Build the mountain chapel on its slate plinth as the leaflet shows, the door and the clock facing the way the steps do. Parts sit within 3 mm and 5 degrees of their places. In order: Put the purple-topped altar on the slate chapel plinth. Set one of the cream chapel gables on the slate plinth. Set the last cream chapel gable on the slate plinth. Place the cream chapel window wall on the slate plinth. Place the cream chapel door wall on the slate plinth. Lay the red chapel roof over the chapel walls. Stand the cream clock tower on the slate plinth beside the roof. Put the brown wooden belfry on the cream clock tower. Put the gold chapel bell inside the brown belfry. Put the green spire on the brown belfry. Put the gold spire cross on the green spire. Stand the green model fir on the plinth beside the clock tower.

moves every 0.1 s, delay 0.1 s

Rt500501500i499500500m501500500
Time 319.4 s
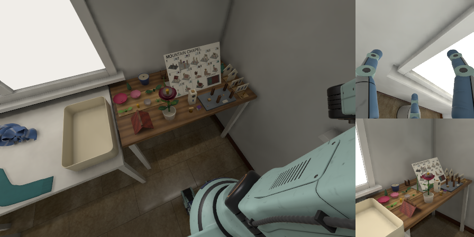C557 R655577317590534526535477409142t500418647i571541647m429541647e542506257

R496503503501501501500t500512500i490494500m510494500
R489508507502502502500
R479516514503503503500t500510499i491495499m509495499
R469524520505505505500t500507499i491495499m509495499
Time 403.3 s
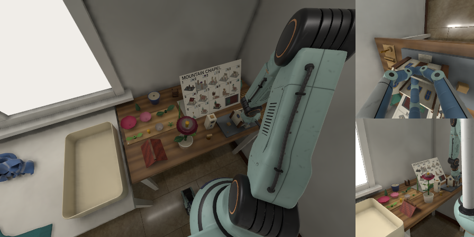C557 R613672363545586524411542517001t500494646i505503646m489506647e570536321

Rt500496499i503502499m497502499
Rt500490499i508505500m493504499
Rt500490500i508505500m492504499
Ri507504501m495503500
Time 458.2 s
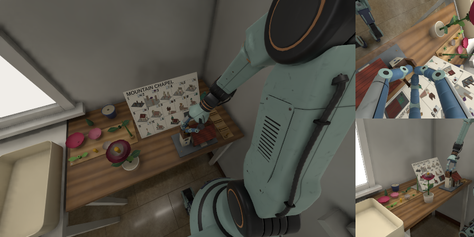C557 R512643331449583479429472564007t500486646i506503645m489507646e547517298

hold
R500500500
hold
Rt500505498i498499499m504494497
Rt500502499i499500500m501498499
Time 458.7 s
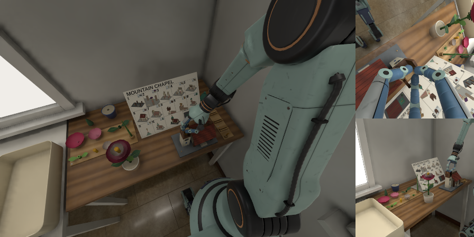C557 R512644331449583479429472565007t500486646i506503645m489507646e546517299

Rt500499500i501501500m499501500
Rt500497500i503502500m497501500
Rt500495500i505503500m496502500
Rt500493500i511506501m494503500
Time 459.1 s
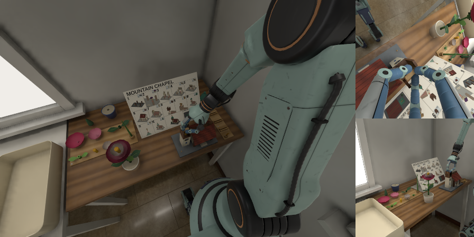C557 R512644331449583479429472565010t500484646i507504645m488508646e546517299

Rt500496500m494502500
Ri507504501m497501500
Rm499500501
R501496501
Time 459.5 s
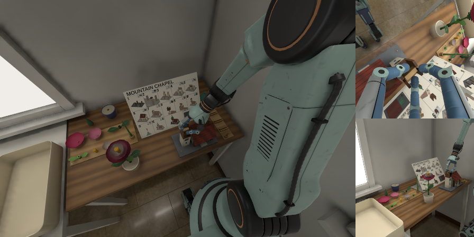C557 R512644331449583479429472565025t500479646i516510646m482511646e546517299

R503491501
R505482503
R506472506t500499501i502501501m499501500
R506464514
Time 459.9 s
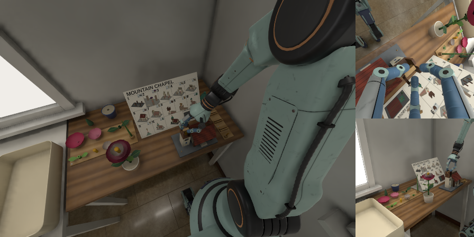C557 R513640332449583479429472565026t500479646i518510646m482511647e547515295

R506459523500500499500i502501500
R504459534501500497500
R503461542501500496500
R503464548501501496500
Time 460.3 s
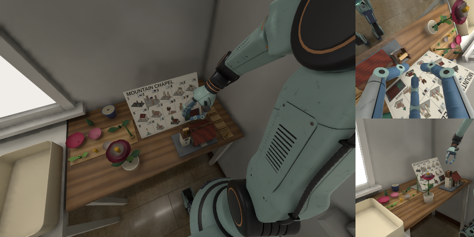C557 R516623341451585480429473565029t500478647i519511647m481511647e548512288

R505468551502501495500
R508472553502501495500
R510476554502501494500
R512481556502501493500
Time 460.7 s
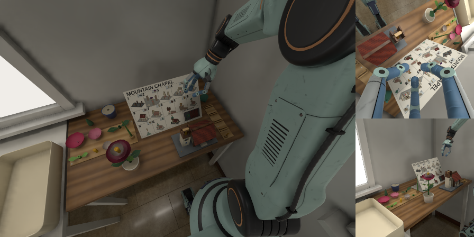C557 R518608363457589483428478565029t500478647i520511646m481511647e548515295

R514485558503502493500
R516491559503502493500
R517497557503501493500
R519504557504502492500
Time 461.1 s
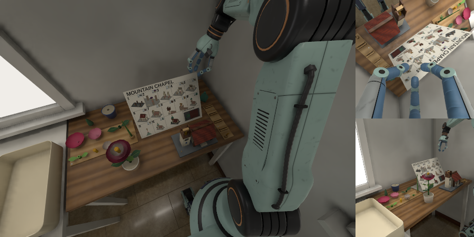C557 R525601387467593486427483566029t500478647i520511646m481511647e548525311

R520511555504502491500
R522520553504502491500
R522529548504502491500
R522539541504501491500
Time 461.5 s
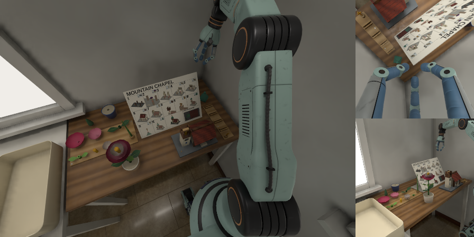C557 R534604411479597491427490567029t500478647i520511646m481511647e549544329

R521546533503501492500
R519552523503502493500
R518557514503502493500
R515558505503501494500
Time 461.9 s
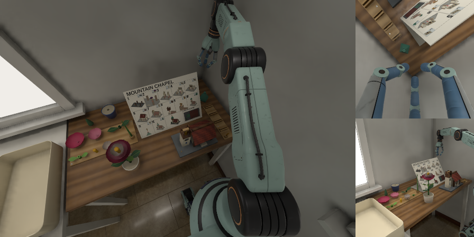C557 R543623425490599496428496569029t500478647i520511646m481511647e551566341

R512561498503500495500
R509557492502500496500
R507553488501501497500
R505540489501501497500
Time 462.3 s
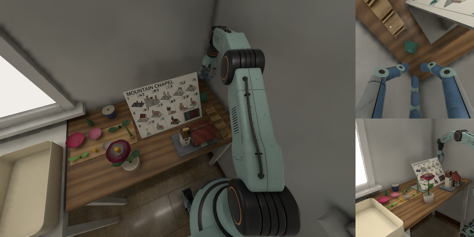C557 R549648425498600499428499569029t500478647i520511646m481511647e551566341

R503525492
R501512496
hold
R500501499
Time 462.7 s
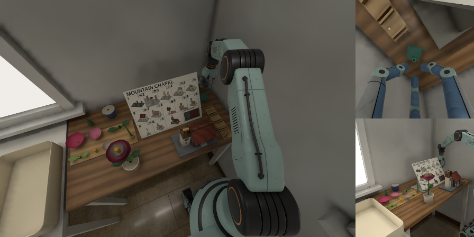C557 R551660422500600500429500570029t500478647i520511646m481511647e551566341

hold
hold
hold
R500505499
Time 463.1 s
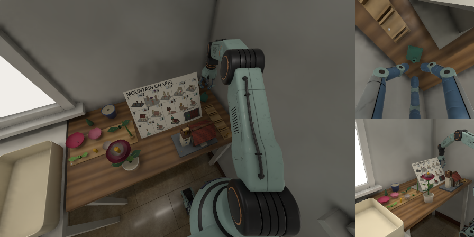C557 R551661422500600500429500570029t500478647i520511646m481511647e550566341

R501510498
R501517497
R501522496
R500522497
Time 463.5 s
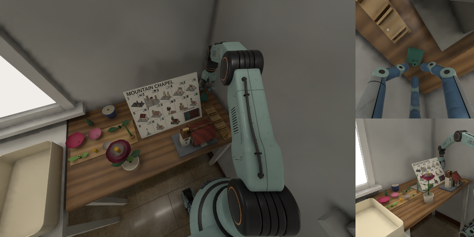C557 R551666421500600500429500570029t500478647i520511646m481511647e551567342

R500519499
R500514500
R500508500
R500503500
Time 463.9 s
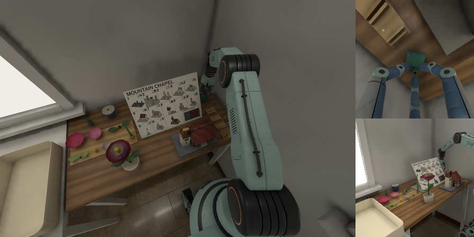C557 R551673420500600500429500570029t500478647i520511646m481511647e551571343

hold
Rt500506500i496498500m505497500
R500500500500499500500
Rt500506499i496498500
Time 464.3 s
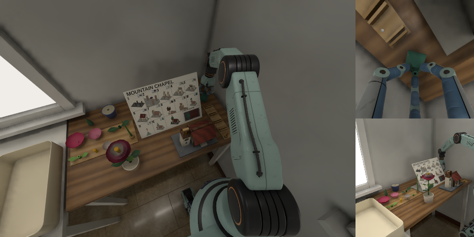C557 R551674420500600500428500570025t500481647i518511647m483510647e551572343

Rt500506499i496497500m505497499
Rt500505500i496497500m505497500
Rt500504500i496497500
Rt500505500i495498500m504497500
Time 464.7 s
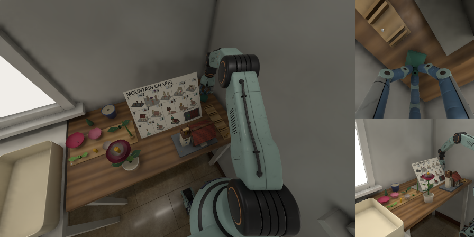C557 R551674420500600500428500569013t500487647i514508647m488507647e551572343

Rt500501500i499500500m502499499
Rt500504498i494497497m507496496
Rt500508495i489494493m512493492
Rt500511494i486492492m515491491
R500497500i487492492
R500492500t500509495i489493493m511493493
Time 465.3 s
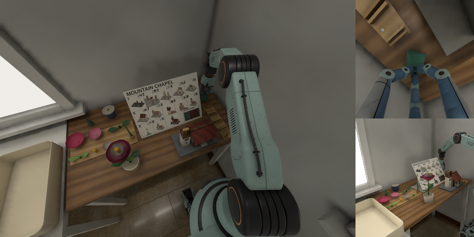C557 R551674420500600500428500569009t500489646i512507646m490506646e551572343

R500485500t500507497i491495495m509494495
R500480500
R500480500
R500485500
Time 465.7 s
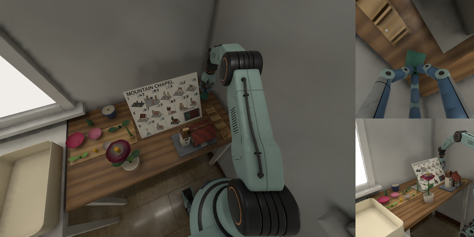C557 R551667420500600500428500569009t500488647i512506646m490506646e551568342

R500491500
hold
hold
hold
R503494494
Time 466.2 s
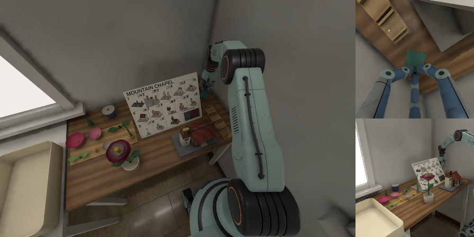C557 R551664420500600500428500569009t500488647i512506646m490506646e551566341

R507486487
R512474478
R517465469
R519459464t500509495i489494494m510494494
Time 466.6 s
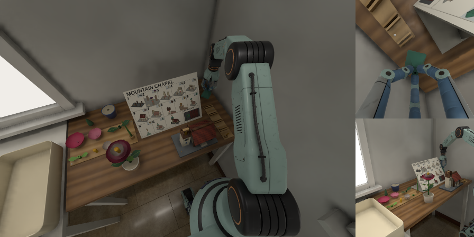C557 R554658415500600500428500569009t500488647i512506646m490506646e552556337

R520458462t500510494i488493493m511493493
R519459463t500511494i487493492m513492492
R518462466
R514471474t500510495
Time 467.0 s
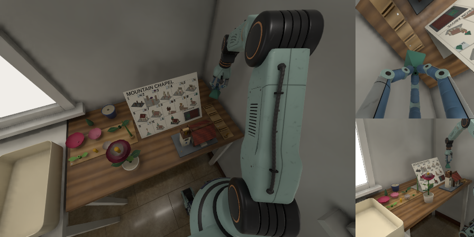C557 R563640399500600501428500569009t500489646i512507646m490506646e555536323

R509481483i487492492
R504491492
Rt500508496i489494494m511493494
Rt500507497i491495495m509494495
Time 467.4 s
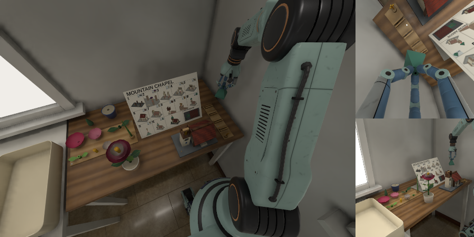C557 R567631391500600500428500569009t500489646i512506646m490506646e556528315

hold
hold
B500502500
B500506500
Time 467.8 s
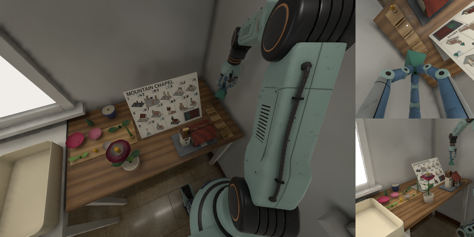C557 R567631391500600500428500569009t500488646i512506646m490506647e556528315

B499510500
B499514500
B499518500
B498522500
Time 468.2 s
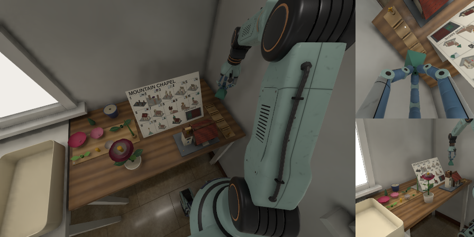C557 R567631391500600499428500569009t500488646i512506646m490506647e556528315

B498525500
B498527500
R500499500 B498530500
B498533500
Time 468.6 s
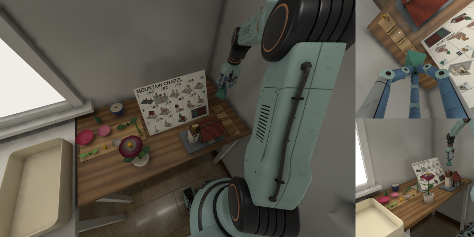C557 R567631391500600500428500569009t500488646i512506646m490506647e556528315

B497534500
B497535500
B497537499
B497538499
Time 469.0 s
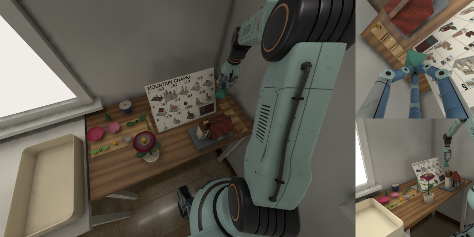C557 R567631391500600500428500569009t500488646i512506646m490506647e556528315

B497538500
B498537500
B498536500
B497535500
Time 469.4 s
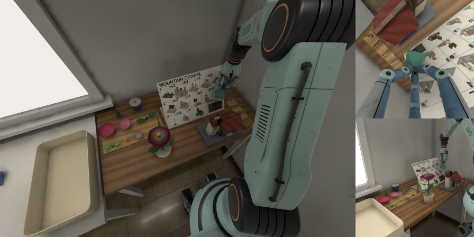C557 R567631391500600500428500569009t500488646i512506646m490506647e556528315

B497534500
B498533500
B498530500
B498527500
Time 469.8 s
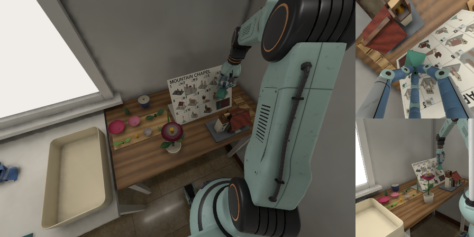C557 R567631391500600500428500569009t500488646i512506646m490506647e556528315

B498524500
B498520500
B499516500
B499513500
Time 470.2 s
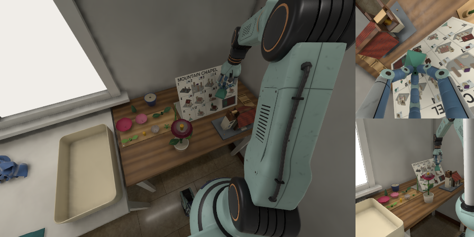C557 R567631391500600500428500569009t500488646i512506646m490506647e557528315

B499509500
B500505500
hold
hold
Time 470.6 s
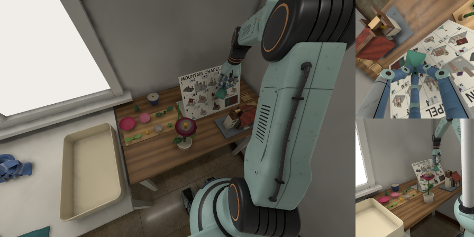C557 R567631391500600500428500569009t500488646i512506646m490506647e557528315

hold
hold
hold
Rt500508496i491494495m508495496
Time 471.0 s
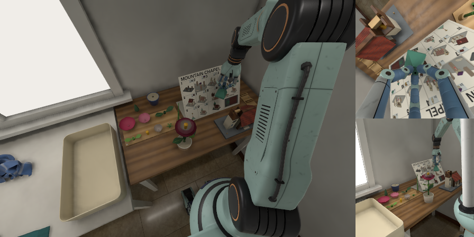C557 R567631391500600500428500569009t500488646i512506646m490506647e556528315

hold
hold
R502494494500504500500
R506487487501509499500
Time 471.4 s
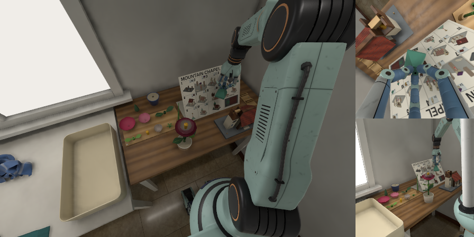C557 R567631391500600500428500569009t500489646i512506646m489506647e556528315

R511480475502516499500
R516476465502521498500
R520477457501525498500m509494495
R521481454501526498500t500509495i489493494m511493494
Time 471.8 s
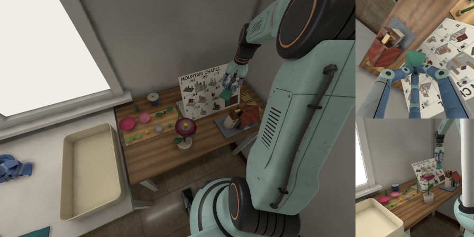C557 R572623381502600502445499583009t500489646i512506646m489506647e556520304

R520490457501525498500t500511495i488492493m512492493
R516499464501522498500t500511494i487492492m513492492
R511508477501515499500t500509496i489493494m511493494
R506514488500509499500t500510495i488493493m512492493
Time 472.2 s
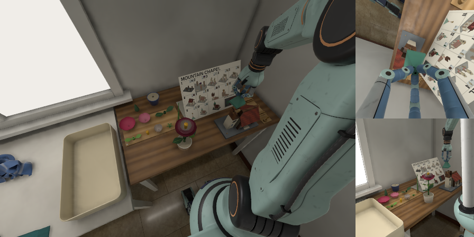C557 R580619363505600504479497598009t500489646i512506646m490506647e556512289

R502514495t500509496i489493494m510493494
R500510499t500507496i491495495m508494495
R500505500
hold
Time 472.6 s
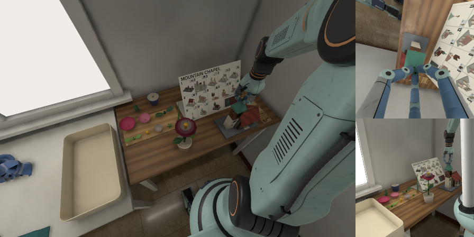C557 R582624360506600504487497599009t500489646i512506646m490506647e556512289

Rt500508496
hold
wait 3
R503501501499501503500
R507502502499501506500
